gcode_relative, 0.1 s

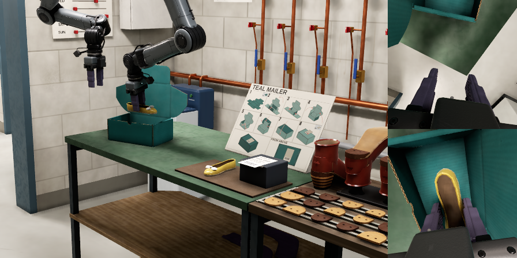R 198 -56 949, 17 0 -98, 98 -1 17, 36. L 162 151 1037, 1 0 -100, -100 0 -1, 47. Base. Camera -1771 -1441 1405, 85 48 -23, 49 -87 1

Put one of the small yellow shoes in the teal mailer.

T1 G91 G1 X0.0 Y0.0 Z0.0 A0.0 B0.0 C0.0 S32.9
